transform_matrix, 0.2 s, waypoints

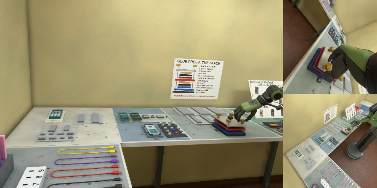R 297 -252 91, 19 -36 -91, 91 41 2, 37, tips 15 21 124, 21 72 125, 4 73 126, -13 72 122. Base. Camera 533 1052 478, 28 -93 -23, -95 -30 7
matrix: -0.364 0.913 0.187 0.297 0.837 0.408 -0.364 -0.252 -0.408 0.024 -0.913 0.091; gripper: 0.037; thumb: 0.015 0.021 0.124; index: 0.021 0.072 0.125; middle: 0.004 0.073 0.126; ring: -0.013 0.072 0.122
base: 0.000 0.000 0.000

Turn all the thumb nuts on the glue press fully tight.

matrix: -0.367 0.913 0.178 0.296 0.838 0.408 -0.362 -0.252 -0.403 0.017 -0.915 0.090; thumb: 0.015 0.020 0.124; ring: -0.013 0.073 0.122
